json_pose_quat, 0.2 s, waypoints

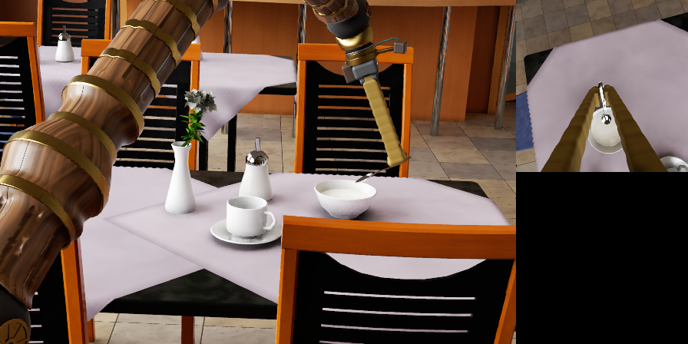R 989 -616 148, -5 -39 -92, -99 12 0, 7. Camera -817 -318 666, 95 0 -30, 1 -100 4
{"arm": {"position": [0.989, -0.616, 0.148], "rotation": [0.153, 0.649, -0.734, 0.132], "gripper": 0.007}}

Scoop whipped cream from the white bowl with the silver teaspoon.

{"arm": {"position": [0.989, -0.616, 0.147], "rotation": [0.152, 0.649, -0.733, 0.135], "gripper": 0.000}}
